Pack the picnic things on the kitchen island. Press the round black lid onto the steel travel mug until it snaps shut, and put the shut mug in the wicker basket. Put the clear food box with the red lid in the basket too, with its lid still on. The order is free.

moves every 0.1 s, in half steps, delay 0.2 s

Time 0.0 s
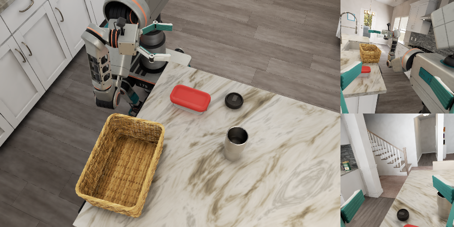C557 R495687446600507496496495400144e424766447 L556689580428507431431500572144e583762653

hold
R503504499501500503500
R507512500501502505497
R521528500504506514500
R535546499507510525500
R549562498509512533500
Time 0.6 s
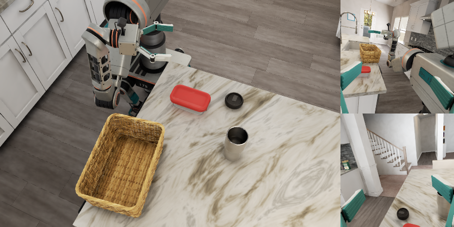C557 R496689446599510495495496400141e423766447 L556689580428507431431500572144e583762653

R557574498510514538495
R558582499511514541500
R557586498513516542500
R551588499512516544500
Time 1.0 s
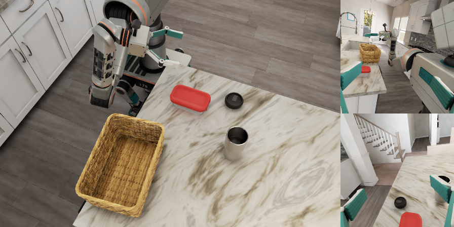C557 R504698446596527490490499401136e419762446 L556689580428507431431500572144e583762653

R545588498510516543495
R536592498510516543500
R528594495511516541500
R518598497513516542500
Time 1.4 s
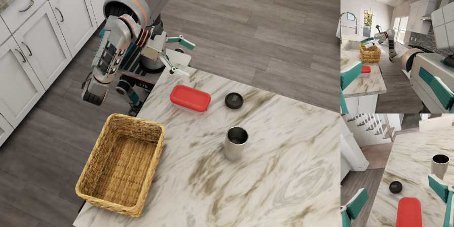C557 R513714446583553483479502402131e413750443 L556689580428507431431500572144e583762653

R512600495513516542496
R505604496512516544500
R500608496510516543500
R498606496511514541500
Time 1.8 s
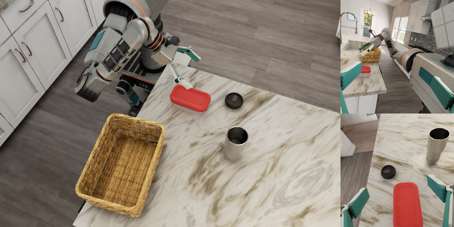C557 R516731445567572481470503405127e411739440 L556689580428507431431500572144e583762653

R496600495510514538497
R496580495509512533500
R497558498507508525500
R498534499504506514500
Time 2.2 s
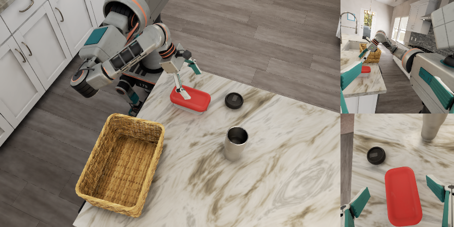C557 R516746444549585481463501407124e411731439 L556689579428507431431500572144e583762653

hold
hold
hold
R500502500
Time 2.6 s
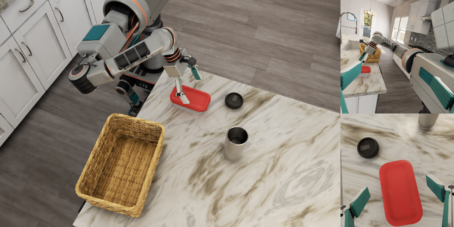C557 R515752444541589481459500409124e412724438 L556689580428507431431500572144e583762653

R499512502
R499526502
R499550502
R500570500
R500584500
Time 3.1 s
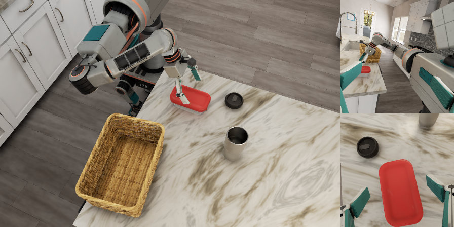C557 R515753444542589481459500409124e411725438 L556689580428507431431500572144e583762653

R500588500
R499572502
R499554502
R499530502
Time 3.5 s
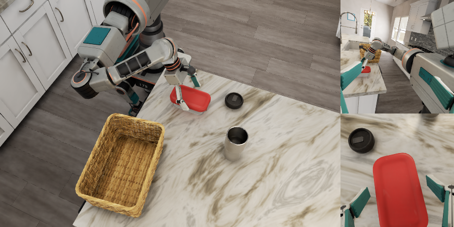C557 R515766444542589482459500409124e410735440 L556689579428507431431500572144e583762653

hold
hold
R500500500500500500460
R500500500500500500460
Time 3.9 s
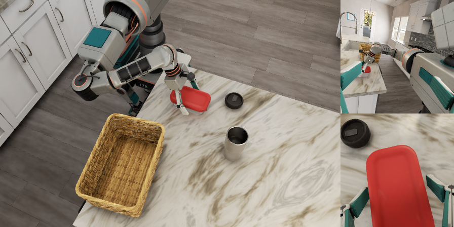C557 R515773444542589481459500409124e409740441 L556689580428507431431500572144e583762653

R500500500500500500460
R500500500500500500460
R500500500500500500490
R500500500500500500490
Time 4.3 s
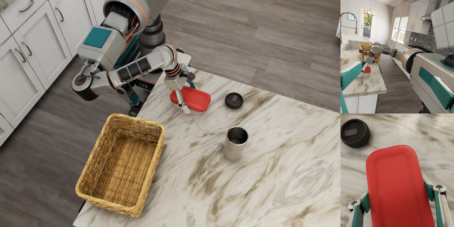C557 R515773444542589481459500409095e409740441 L556689580428507431431500572144e583762653

R500500500500500500490
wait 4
R497490494500504500500
R493474489500510500500
R486446476500522500500
R478422466500534500500
R472400456500542500500
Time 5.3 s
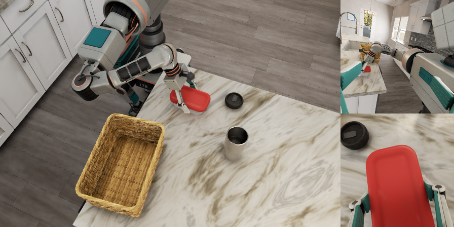C557 R515771443541589480457500410095e409739441 L556689579428507431431500572144e583762653

R468390452501548503500
R467386449501550503500
R467386449499550502500
R465392448500550500500
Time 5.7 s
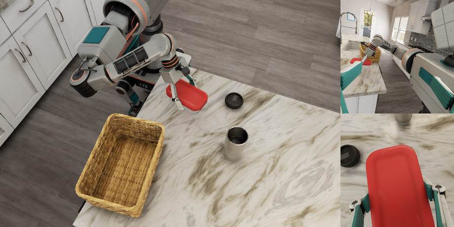C557 R510755436535589472437500422095e410731439 L556689579428507431431500572144e583762653

R463400444500550500500
R457410438500550500500
R453420434499550502500
R446432430499550502500
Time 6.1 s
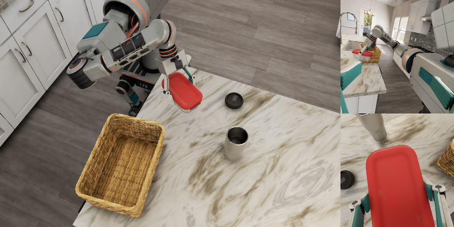C557 R503736426525589463416501446095e412714438 L556689580428507431431500572144e583762653

R439442421499550502500
R431456415499550502500e485470510
R422468407497550501500e476472514
R415482403497546501500e475492511
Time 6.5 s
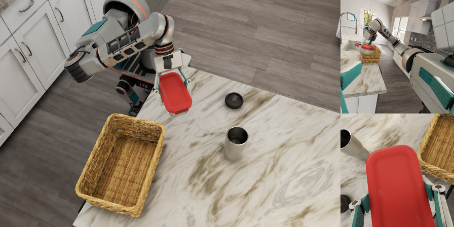C557 R494725414513590458404501472095e412708439 L556689580428507431431500572144e583762653

R410492400497542501500e473504510
R409504402499538502500e471508511
R411510403498534503500e464486519
R405512404498532503500e458472524
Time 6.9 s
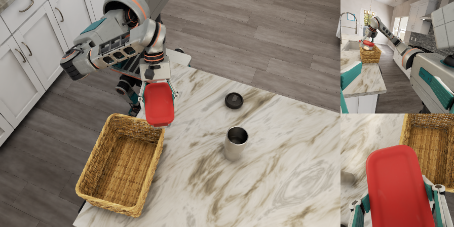C557 R480723398503590456400502497095e407707441 L556689579428507431431500572144e583762653

R402512402498530503500e458460529
R400512401499530502500e462456529
R403512403499528502500e472452528
R418510418499524502500e483454522
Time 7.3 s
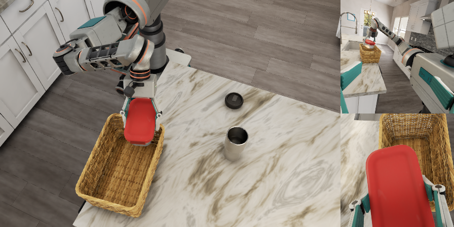C557 R464725382494590456401500515095e401702445 L556689580428507431431500572144e583762653

R437506436497518501500e490460517
R461504459498512499500e496472511
hold
R493502492
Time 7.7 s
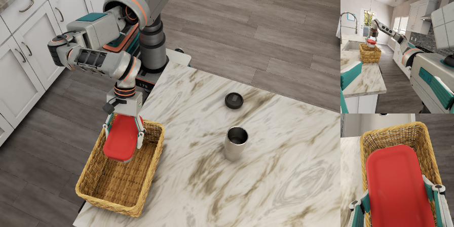C557 R453726370488589457404500527095e399695448 L556689580428507431431500572144e583762653

hold
hold
hold
hold
R499512495
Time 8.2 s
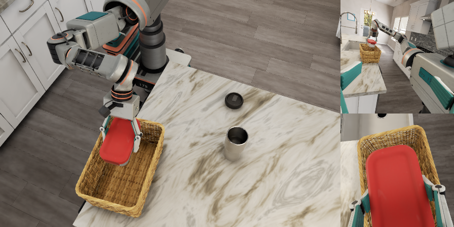C557 R452726369488589457404500527095e398695449 L556689580428507431431500572144e583762653

R496530486
R492560470
R490586457
R487610446
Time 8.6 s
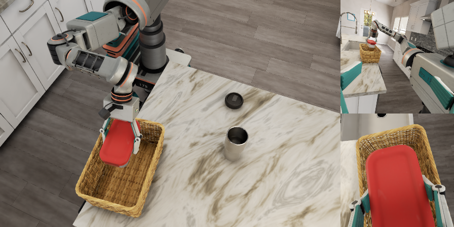C557 R451730367488589457404500527095e398697448 L556689580428507431431500572144e583762653

R485622443499500502500
R484628440
R484626440
R487616451
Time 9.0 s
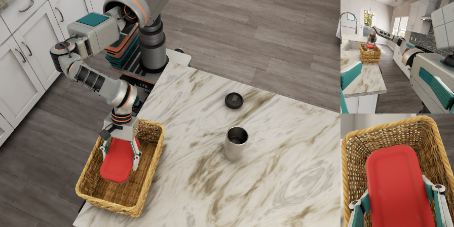C557 R449749358487589457404500527095e399704446 L556689580428507431431500572144e583762653

R489602464
R495578481
R496554491498500499526
R499530497
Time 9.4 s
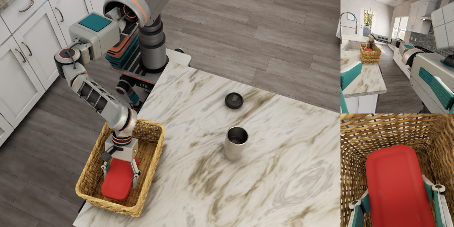C557 R447767351487589457404499527095e401709444 L556689579428507431431500572144e583762653

hold
hold
hold
hold
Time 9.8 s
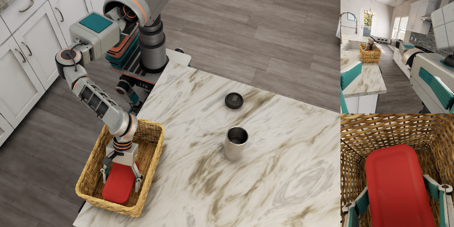C557 R447771351488589456404500527121e401710444 L556689580428507431431500572144e583762653

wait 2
R500484500500498500500
R500466500500494500500
R500432500500488500500
R502402501500482500497e492488507
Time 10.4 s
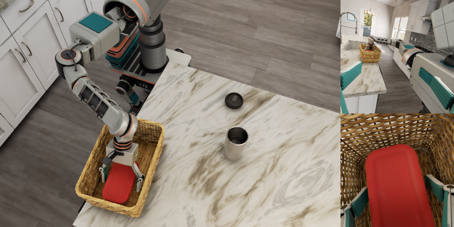C557 R447770351488589456404500527121e400709444 L556689579428507431431500572144e583762653

R509378505498476499500e492482507
R518366513498470499500e494480506
R536370530498466499500e493478508
R552380546498464499500
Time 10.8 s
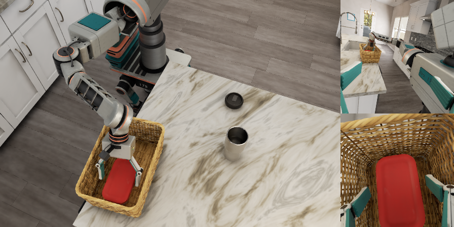C557 R447754351493589455401500517118e399706445 L556689580428507431431500572144e583762653

R576404564498464499500
R592430576498466499500
R605458586500468500497
R609478591500470500500e510504494
